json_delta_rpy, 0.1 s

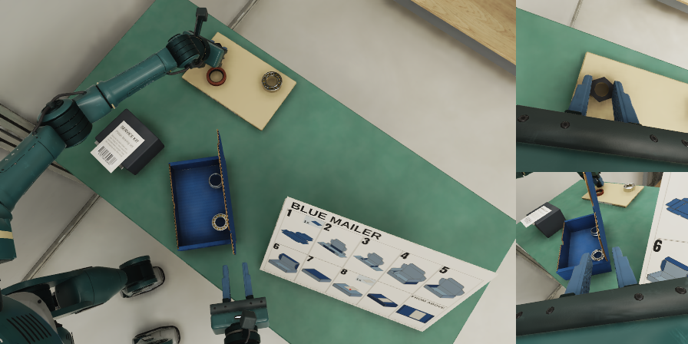R 462 51 161, 16 89 -42, 99 -17 0, 30. L 579 636 32, 42 39 -82, 67 -74 -1, 29. Base. Camera 512 52 1058, 7 21 -98, 95 -30 0

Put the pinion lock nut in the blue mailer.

{"left": {"position": {"x": -2.7, "y": -6.9, "z": 12.2}, "rotation": {"roll": 0.0, "pitch": 0.0, "yaw": -1.0}, "grip": 0.15}}
